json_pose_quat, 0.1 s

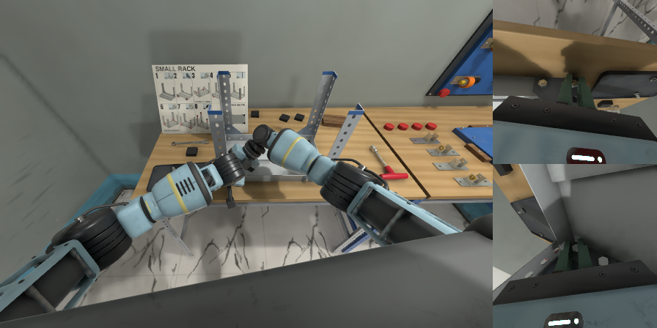R 579 -14 24, -12 71 -70, -12 -71 -70, 12. L 544 -3 23, 46 9 -88, 17 97 18, 12. Base. Head -10 49. Camera 140 -13 577, 65 -11 -75, -17 -99 0
{"right": {"position": [0.579, -0.014, 0.024], "rotation": [0.383, -0.920, 0.033, 0.078], "gripper": 0.012}, "left": {"position": [0.544, -0.003, 0.023], "rotation": [0.232, 0.103, 0.965, 0.071], "gripper": 0.012}, "base": [0.000, 0.000, 0.000], "head": [-0.172, 0.850]}

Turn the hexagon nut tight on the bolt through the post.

{"right": {"position": [0.578, -0.013, 0.023], "rotation": [0.384, -0.919, 0.034, 0.078], "gripper": 0.000}, "left": {"position": [0.544, -0.004, 0.021], "rotation": [0.235, 0.139, 0.938, 0.212], "gripper": 0.000}, "head": [-0.175, 0.850]}
